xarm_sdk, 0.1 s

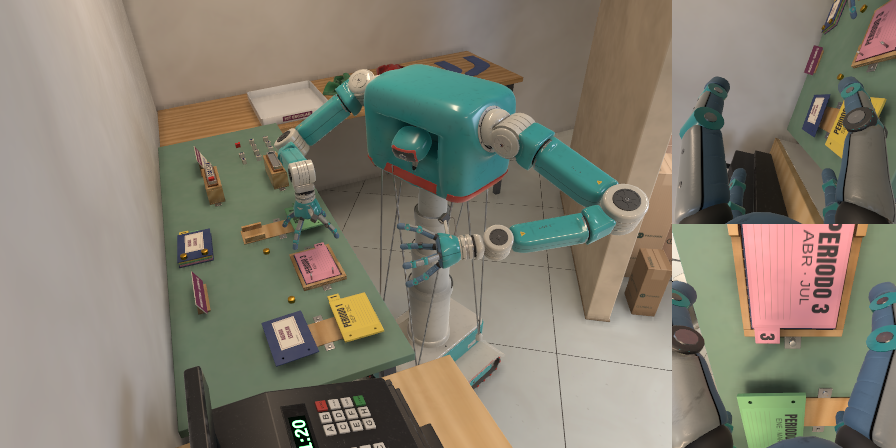R 426 -128 63, 1 2 -100, 41 -91 -2, 126, tips 0 -93 109, 92 0 110, 0 93 110, -93 0 110. L 429 289 214, 76 -64 -11, -63 -68 -36, 126, tips 0 73 123, 73 0 123, 0 -73 123, -73 0 123. Base. Camera 1088 932 964, -48 -66 -57, -77 63 -8
right.set_servo_cartesian([425.7, -127.9, 62.8, -179.1, -1.3, 24.5])
right.set_gripper_position(850)
right.move_thumb(0.0, -92.9, 108.7)
right.move_index(92.2, 0.0, 110.5)
right.move_middle(0.0, 93.0, 110.0)
right.move_ring(-93.4, 0.0, 109.8)
left.set_servo_cartesian([429.0, 289.5, 214.5, -107.2, -68.0, -114.3])
left.set_gripper_position(850)
left.move_thumb(0.0, 72.7, 123.1)
left.move_index(72.8, 0.0, 123.1)
left.move_middle(0.0, -72.8, 123.1)
left.move_ring(-72.8, 0.0, 123.1)
base.move(0.0, 0.0, 0.0)

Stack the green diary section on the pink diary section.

right.set_servo_cartesian([401.2, -174.1, 62.6, -179.4, -0.3, 24.5])
right.move_thumb(0.0, -93.5, 108.3)
right.move_index(93.7, 0.0, 109.3)
right.move_middle(0.0, 93.9, 109.1)
right.move_ring(-93.6, 0.0, 109.2)
left.set_servo_cartesian([428.8, 289.5, 214.3, -107.2, -68.0, -114.3])
base.move(-0.1, 0.0, 0.0)
